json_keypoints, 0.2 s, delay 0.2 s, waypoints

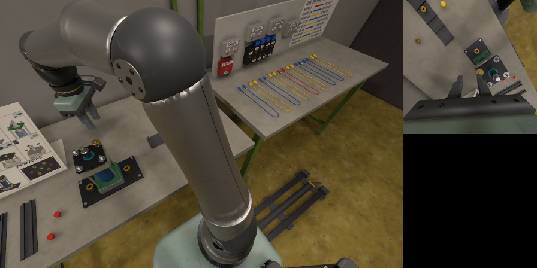R 501 200 271, 1 1 -100, -85 52 0, 32. Base. Camera -3 110 679, 53 -33 -78, -53 -85 0
{"arm": {"points": [499.8, 199.1, 391.5, 523.1, 186.2, 271.6, 478.4, 213.5, 271.4]}, "base": [0.0, 0.0, 0.000]}

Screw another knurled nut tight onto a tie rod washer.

{"arm": {"points": [542.9, 139.7, 392.6, 572.8, 139.1, 272.7, 513.4, 140.7, 272.6]}, "base": [0.0, 0.4, 0.000]}
